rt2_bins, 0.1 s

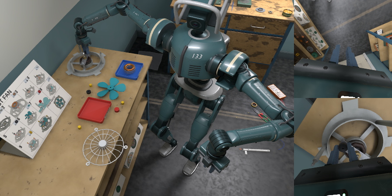R 224 -726 70, 0 0 -100, 5 100 0, 26. L 429 366 149, 0 0 -100, 20 98 0, 20. Base. Camera 903 475 1065, -48 -45 -75, -67 74 -2

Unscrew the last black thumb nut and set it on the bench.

0 128 128 128 128 128 170 255 128 128 128 128 128 128 209 128 128 128
